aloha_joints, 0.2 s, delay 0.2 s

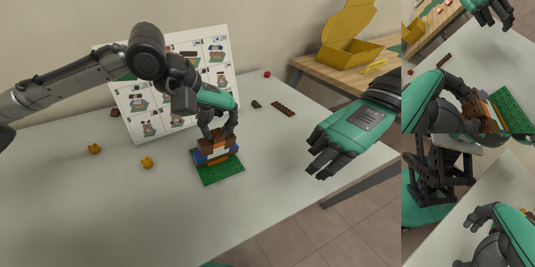R joints 125 69 -104 110 133 -89 -91, 417 -226 91, 1 0 -100, -64 77 -1, 55, tips 15 12 124, 24 81 125, 6 82 125, -10 40 66, -21 39 60. L joints 99 47 -70 123 84 -67 14, 461 13 121, -1 -2 -100, -48 88 -1, 25, tips 15 -25 124, 23 -65 125, 7 -65 125, -10 -42 56, -22 -41 51. Torso joints 116. Base. Head 8 30. Camera 219 13 383, 66 12 -74, 13 -99 -4
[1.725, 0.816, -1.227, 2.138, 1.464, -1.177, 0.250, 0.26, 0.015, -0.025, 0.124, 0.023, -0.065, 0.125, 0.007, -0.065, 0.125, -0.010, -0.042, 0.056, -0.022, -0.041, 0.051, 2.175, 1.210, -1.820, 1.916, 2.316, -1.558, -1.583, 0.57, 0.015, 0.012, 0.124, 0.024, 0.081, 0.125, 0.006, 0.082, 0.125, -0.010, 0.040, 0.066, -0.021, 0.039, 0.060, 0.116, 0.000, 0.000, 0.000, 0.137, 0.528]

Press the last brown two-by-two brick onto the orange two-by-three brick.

[1.728, 0.814, -1.224, 2.138, 1.469, -1.186, 0.252, 0.13, 0.015, -0.024, 0.124, 0.023, -0.064, 0.125, 0.007, -0.064, 0.125, -0.010, -0.042, 0.057, -0.021, -0.041, 0.051, 2.177, 1.210, -1.818, 1.916, 2.317, -1.559, -1.582, 0.57, 0.015, 0.011, 0.123, 0.024, 0.081, 0.125, 0.006, 0.082, 0.125, -0.010, 0.040, 0.066, -0.021, 0.039, 0.060, 0.116, 0.000, 0.000, 0.000, 0.136, 0.528]
